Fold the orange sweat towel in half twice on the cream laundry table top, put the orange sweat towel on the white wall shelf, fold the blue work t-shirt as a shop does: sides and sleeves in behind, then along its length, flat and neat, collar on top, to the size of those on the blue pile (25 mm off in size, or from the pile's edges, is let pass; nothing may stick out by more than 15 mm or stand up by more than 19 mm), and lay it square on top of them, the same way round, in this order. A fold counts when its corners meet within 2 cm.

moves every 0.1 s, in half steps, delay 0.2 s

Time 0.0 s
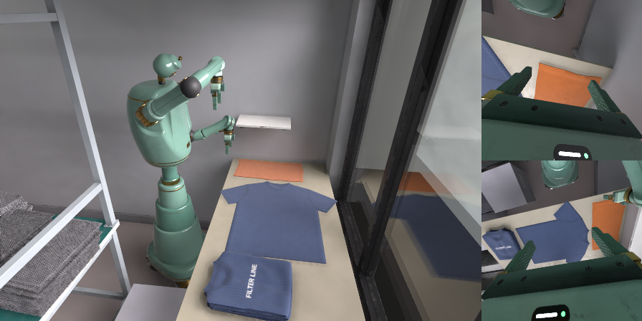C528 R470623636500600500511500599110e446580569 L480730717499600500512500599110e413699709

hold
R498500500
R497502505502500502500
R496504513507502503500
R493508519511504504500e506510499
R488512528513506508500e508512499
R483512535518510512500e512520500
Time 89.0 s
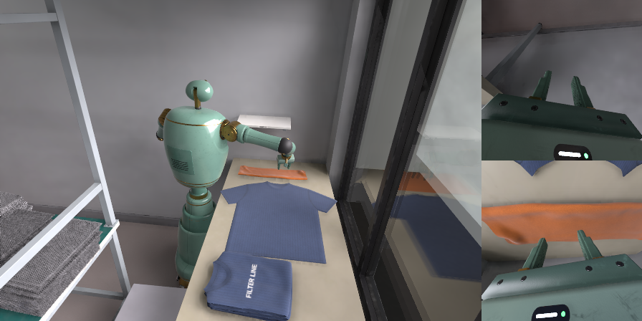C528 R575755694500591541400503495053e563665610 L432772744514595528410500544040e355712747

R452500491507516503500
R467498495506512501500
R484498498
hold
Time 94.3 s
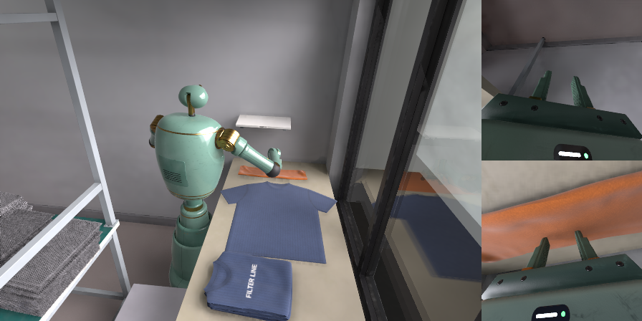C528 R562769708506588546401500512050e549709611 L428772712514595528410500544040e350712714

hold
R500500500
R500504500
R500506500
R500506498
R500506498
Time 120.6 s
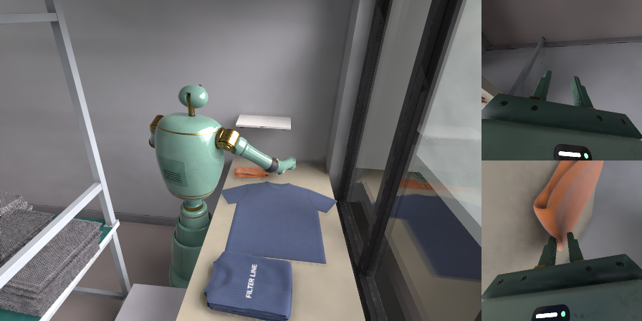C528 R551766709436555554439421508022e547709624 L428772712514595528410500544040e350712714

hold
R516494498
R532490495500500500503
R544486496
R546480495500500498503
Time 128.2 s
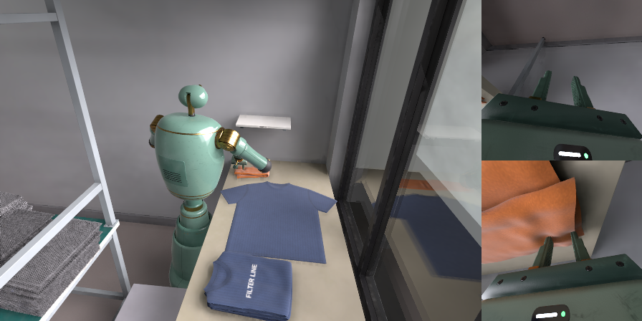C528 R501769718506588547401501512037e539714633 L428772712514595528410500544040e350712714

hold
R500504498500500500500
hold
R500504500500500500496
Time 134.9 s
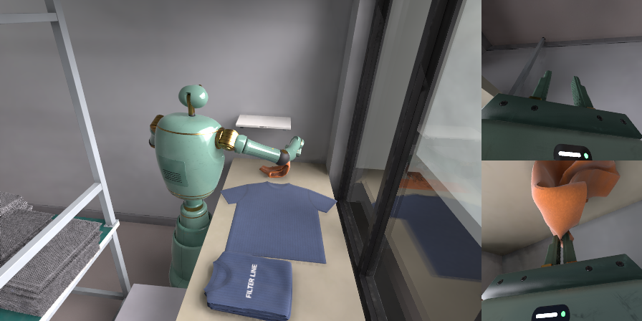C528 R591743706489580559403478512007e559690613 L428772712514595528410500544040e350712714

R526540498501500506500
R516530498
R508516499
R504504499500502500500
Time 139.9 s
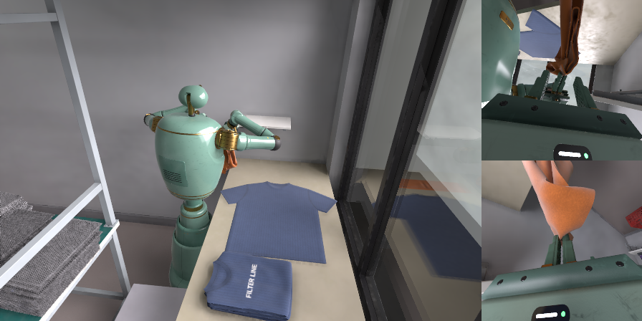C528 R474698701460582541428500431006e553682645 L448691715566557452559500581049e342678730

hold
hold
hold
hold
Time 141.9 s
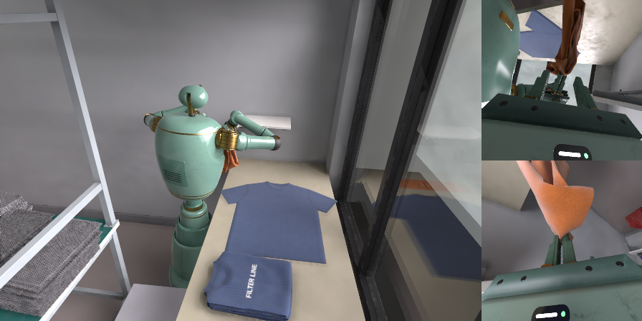C528 R474698701460582541428500431006e553682645 L448691715566557452559500581049e342678730

hold
hold
hold
hold
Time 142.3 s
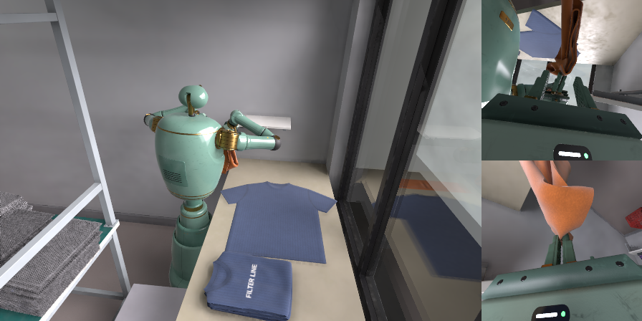C528 R474698701460582541428500431006e553682645 L448691715566557452559500581049e342678730

hold
hold
hold
hold
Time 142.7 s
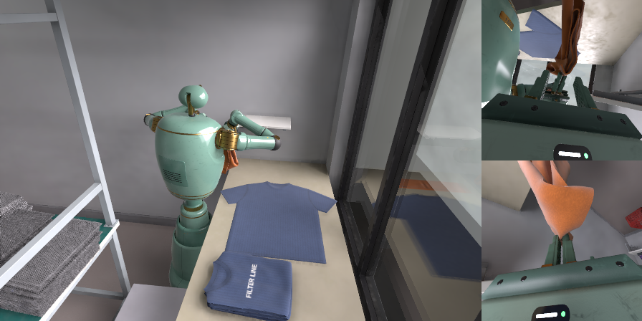C528 R474698701460582541428500431006e553682645 L448691715566557452559500581049e342678730

hold
hold
hold
hold
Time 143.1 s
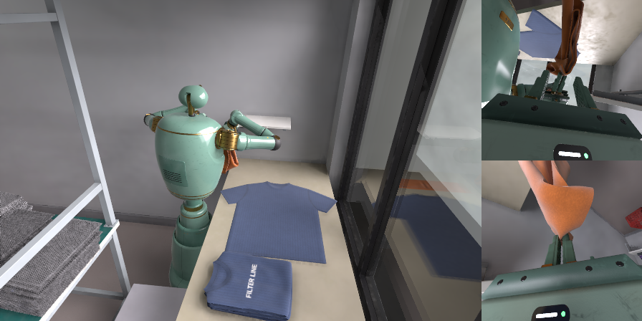C528 R474698701460582541428500431006e553682645 L448691715566557452559500581049e342678730

hold
hold
hold
hold
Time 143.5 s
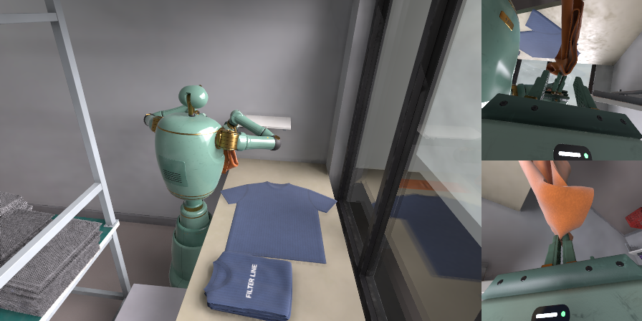C528 R474698701460582541428500431006e553682645 L448691715566557452559500581049e342678730

hold
hold
hold
hold
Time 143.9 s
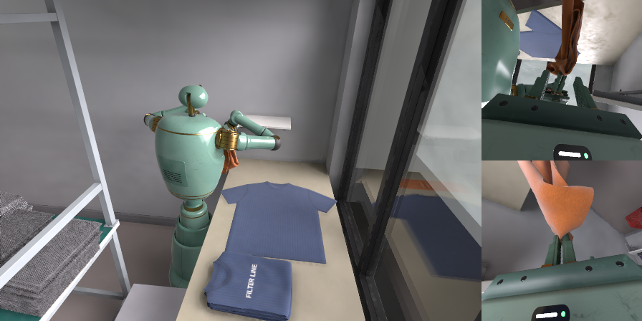C528 R474698701460582541428500431006e553682645 L448691715566557452559500581049e342678730

hold
hold
hold
hold
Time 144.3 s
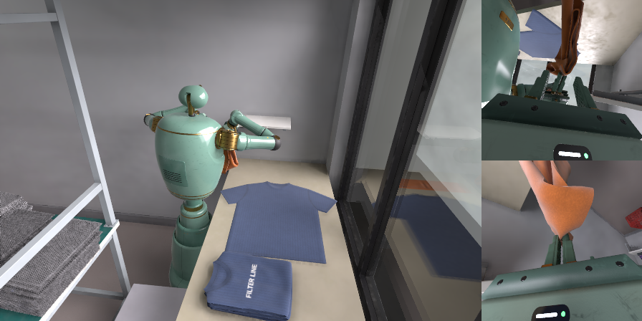C528 R474698701460582541428500431006e553682645 L448691715566557452559500581049e342678730

hold
hold
hold
hold
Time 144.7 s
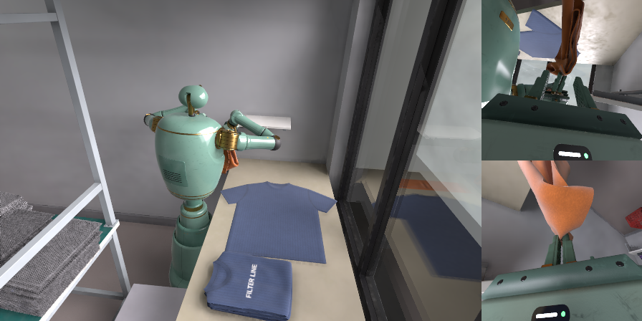C528 R474698701460582541428500431006e553682645 L448691715566557452559500581049e342678730

hold
hold
hold
L500500498496498501500
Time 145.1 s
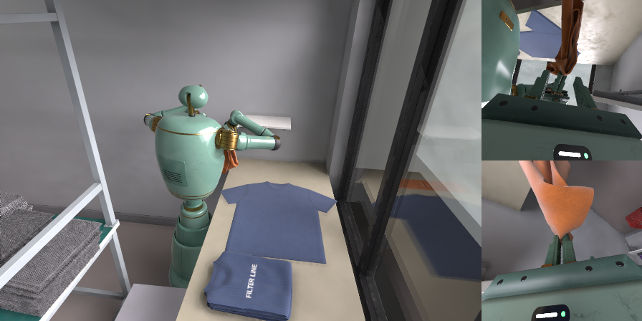C528 R474698701460582541428500431006e553682645 L448691715566557452559500581049e342678730

L502500498490498499497
L502502498486496498500
L502502498479494497496
L503502495475494498500
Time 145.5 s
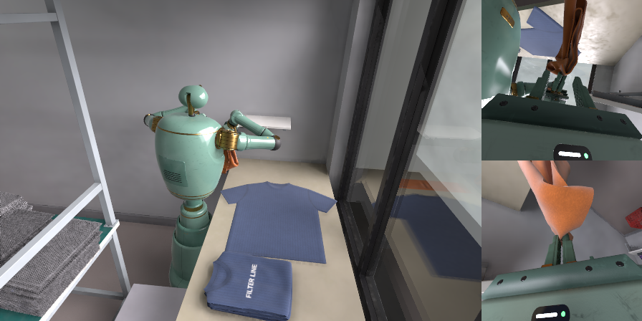C528 R474698701460582541428500431006e553682645 L448691715567554449558505582046e342679729

L505504495473492496496
L505506495471492496500
L505506495469492496496
L509506493471492496500
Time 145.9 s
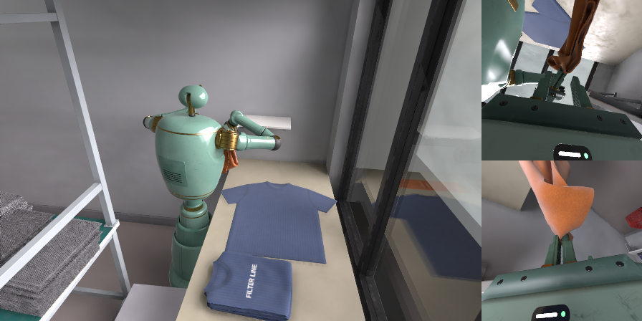C528 R474698701460582541428500431006e553682645 L449692714571541444553520582038e340682727

L511506492471492498496
L511508494471492498500e499518492
L511508494471492496496e499518492
L513508492471492496500e502530488
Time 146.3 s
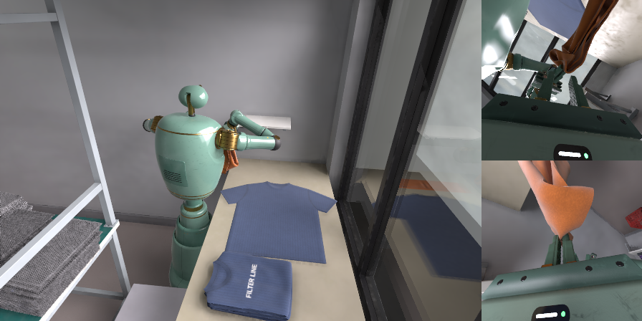C528 R474698701460582541428500431006e553682645 L451694713576527440549537579030e340687725

L515508492471492496496e508542485
L517510489473494498500e510546482
L518510487480494499500e512544484
L524512482488496498500
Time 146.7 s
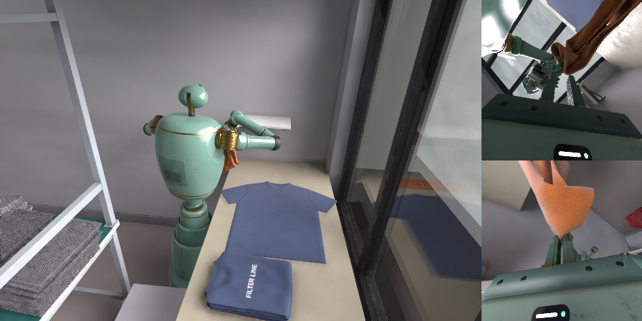C528 R474698701460582541428500431006e553682645 L454696711579512440546552572022e342695722

L527512480
L524510482
L518506485
L509502491
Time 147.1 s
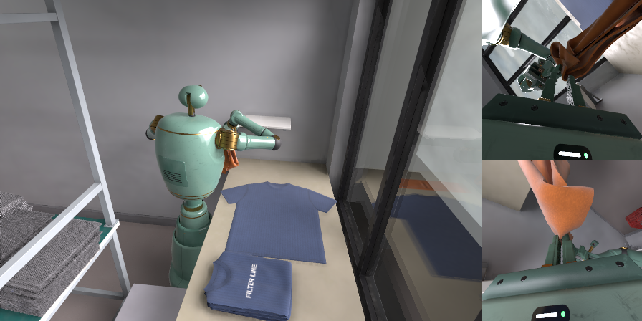C528 R474698701460582541428500431006e553682645 L460698707580508441545556569022e345701721

hold
hold
L502500498
L505500495
L509500493
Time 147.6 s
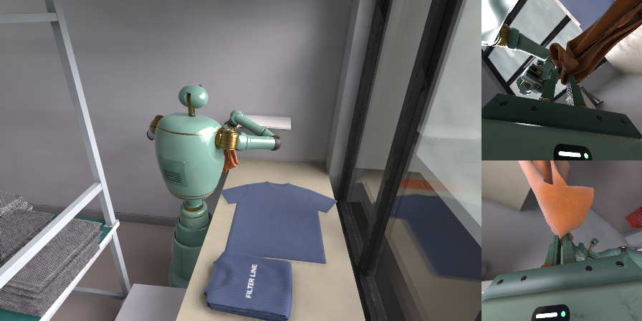C528 R474698701460582541428500431006e553682645 L461699706580508441545556570022e347701722

L513500490
L514500488
L516500486
L516502488
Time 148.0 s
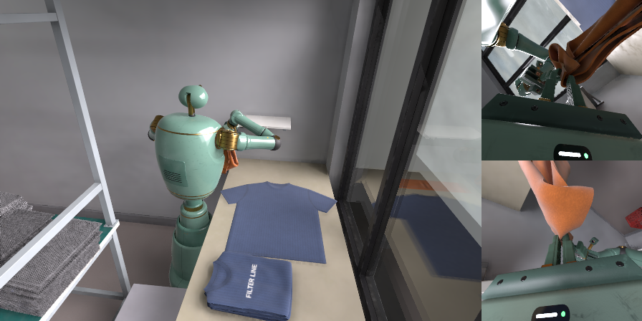C528 R474698701460582541428500431006e553682645 L464699704580508441545556570022e349702722

L513502490
L509500493
L507500493
hold
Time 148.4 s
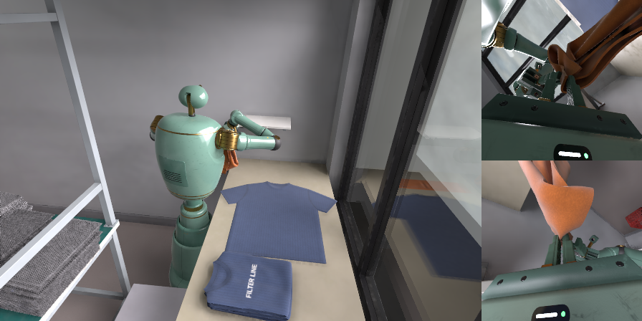C528 R474698701460582541428500431006e553682645 L467699702580508441545556570022e351703723

hold
hold
L500498500500500500479
hold
hold
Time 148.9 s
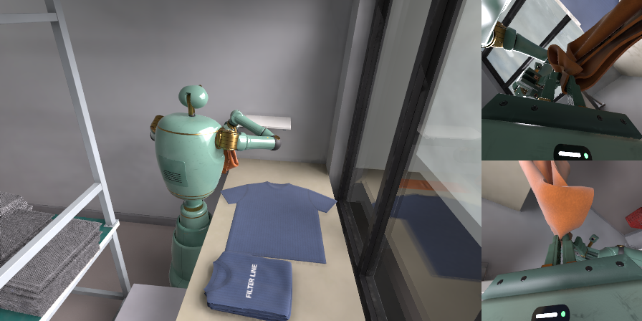C528 R474698701460582541428500431006e553682645 L467699702581508441545556570021e352704723

hold
hold
hold
hold
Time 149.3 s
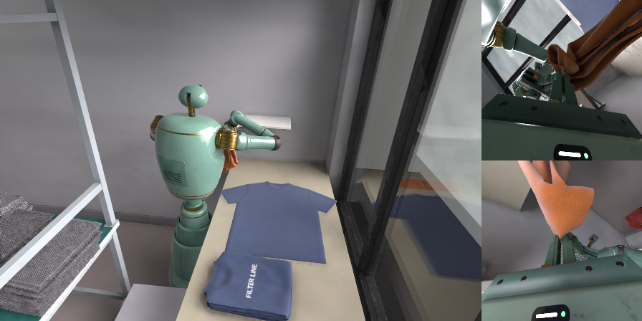C528 R474698701460582541428500431006e553682645 L467699702580508441545556570003e352703723

hold
hold
hold
hold
hold
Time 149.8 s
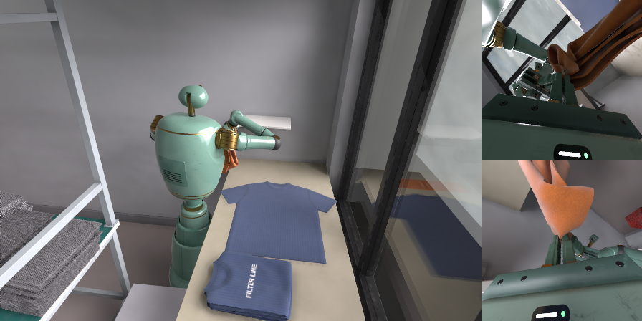C528 R474698701460582541428500431006e553682645 L467699702580508441545556570003e352703723

hold
L500498498
hold
hold
L498500498
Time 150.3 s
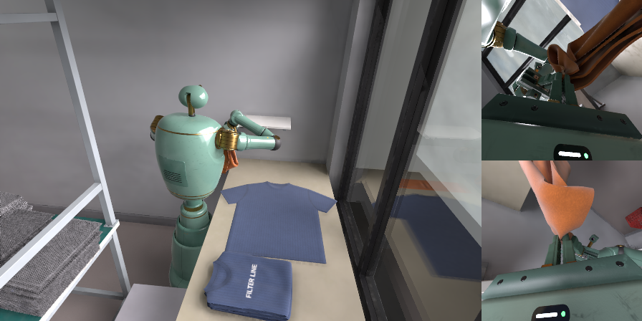C528 R474698701460582541428500431006e553682645 L467699702580508441545556570003e352703723

hold
hold
R500500500500500500527
hold
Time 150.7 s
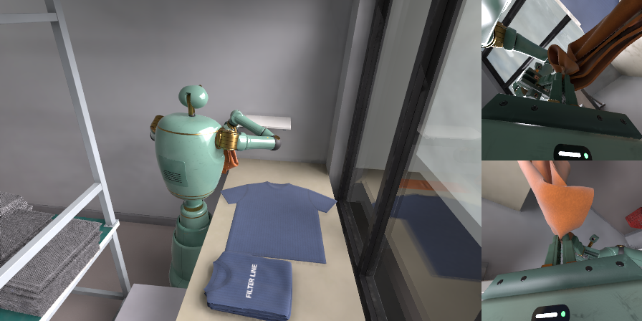C528 R474698701460582541428500431006e553682645 L467699702581508441545556570003e352703723

hold
hold
hold
hold
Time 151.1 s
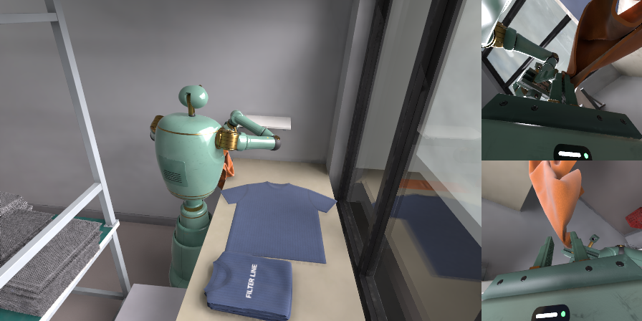C528 R474698701460582541428500431033e553682645 L467699702580508441545556570003e352703723

hold
R511498490500498498503 L496490503503496504500
R524500482498498498509 L493478507505494505500
R537500474495496497500 L487464510507490509500
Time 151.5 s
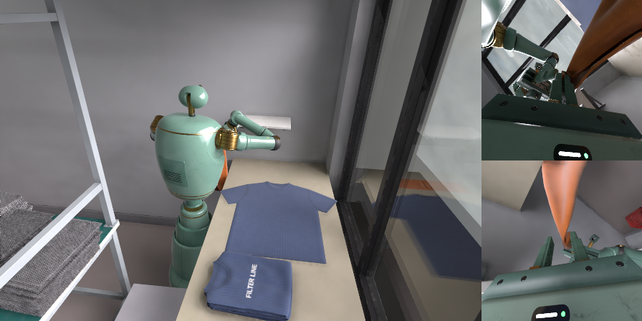C528 R474698701460582541428500430034e553682644 L467699702581509441545556570003e351702723

R544500469495496497504 L486456512512486512500
R538502472500496498500 L485448510516486514500
R527510480502494502500 L487444508520488513500
R520522485505494503500 L489442508524490513500
